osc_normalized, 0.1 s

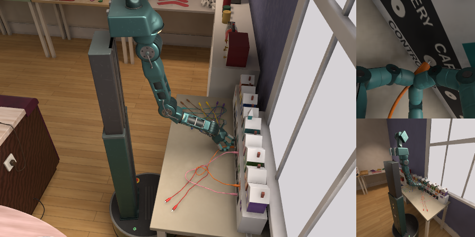R 522 -11 49, 65 -15 -75, 18 -93 34, 1, tips 0 -10 137, 5 3 134, -9 5 137. Base. Camera 105 -1119 1309, 7 74 -67, 100 -8 2

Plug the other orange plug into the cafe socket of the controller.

[0.000, 0.000, 0.000, 0.000, 0.000, 0.000, 1.00, 0.000, 0.000, 0.000, 0.000, 0.000, 0.000, 0.000, 0.000, 0.000, 0.000, 0.000, 0.000]
